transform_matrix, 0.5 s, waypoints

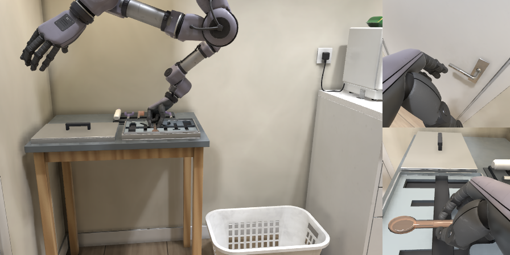R 181 -234 25, -1 50 -86, 99 -14 -9, 4, tips 16 33 124, 21 59 125, 5 45 65, -12 42 57, -28 39 52. L 370 293 369, 50 -42 -76, -49 -86 16, 96, tips 15 12 123, 26 -105 124, 5 -106 125, -16 -106 122, -40 -102 103. Base. Camera -90 1201 439, 8 -96 -28, -100 -8 1
right matrix: 0.169 0.986 -0.005 0.181 0.851 -0.143 0.505 -0.234 0.497 -0.090 -0.863 0.025; gripper: 0.004; thumb: 0.016 0.033 0.124; index: 0.021 0.059 0.125; middle: 0.005 0.045 0.065; ring: -0.012 0.042 0.057; little: -0.028 0.039 0.052
left matrix: 0.714 -0.491 0.499 0.370 -0.292 -0.857 -0.425 0.293 0.636 0.158 -0.755 0.369; gripper: 0.096; thumb: 0.015 0.012 0.123; index: 0.026 -0.105 0.124; middle: 0.005 -0.106 0.125; ring: -0.016 -0.106 0.122; little: -0.040 -0.102 0.103
base: 0.000 0.000 0.000

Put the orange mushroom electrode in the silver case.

right matrix: 0.166 0.986 -0.002 0.181 0.859 -0.143 0.491 -0.234 0.484 -0.083 -0.871 0.027; gripper: 0.009; thumb: 0.015 0.030 0.124; index: 0.022 0.064 0.125; middle: 0.005 0.044 0.071; ring: -0.012 0.040 0.063; little: -0.028 0.038 0.057
left matrix: 0.714 -0.491 0.499 0.370 -0.292 -0.857 -0.425 0.294 0.636 0.158 -0.755 0.370
